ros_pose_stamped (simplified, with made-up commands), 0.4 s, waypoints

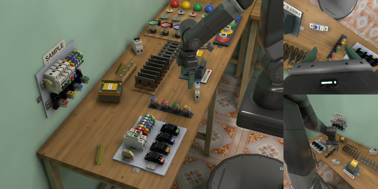R 397 112 142, 0 0 -100, -56 83 0, 94. Base. Camera 48 1303 1058, 33 -70 -63, -92 -40 -3
pose: {position: {x: 0.3970, y: 0.1124, z: 0.1420}, orientation: {x: -0.295, y: 0.955, z: 0.002, w: 0.001}}
gripper: {position: 0.0937}
base: {forward: 0.0000, left: 0.0000, turn_left: 0.000}

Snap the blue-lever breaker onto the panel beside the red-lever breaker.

pose: {position: {x: 0.3699, y: 0.0398, z: 0.1168}, orientation: {x: -0.167, y: 0.986, z: 0.000, w: -0.001}}
base: {forward: 0.0000, left: 0.0001, turn_left: 0.000}
